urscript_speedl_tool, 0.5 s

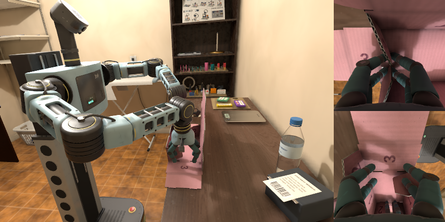R 39 431 622, 3 98 19, -99 1 13, 58, tips 19 -37 131, 19 37 131, -19 37 131, -19 -37 131. L 60 452 827, 12 99 -2, -14 0 -99, 0, tips 20 8 130, 19 -6 130, -19 -9 130, -19 5 129. Base. Camera 1270, -2 36 93, 100 7 0

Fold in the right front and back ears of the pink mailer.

speedl(in_tool([0.166, -0.034, -0.027, 0.03, -0.23, 0.00]), a=5) # right
rq_move(122) # right
set_thumb([0.000, 0.000, 0.000]) # right
set_index([0.000, 0.000, 0.000]) # right
set_middle([0.000, 0.002, -0.002]) # right
set_ring([0.000, 0.000, 0.000]) # right
speedl(in_tool([0.000, 0.000, 0.000, 0.00, 0.00, 0.00]), a=5) # left
rq_move(255) # left
set_thumb([0.000, 0.000, 0.000]) # left
set_index([0.000, 0.000, 0.000]) # left
set_middle([0.000, 0.000, 0.000]) # left
set_ring([0.000, 0.000, 0.000]) # left
set_base([0.000, 0.000, 0.000])
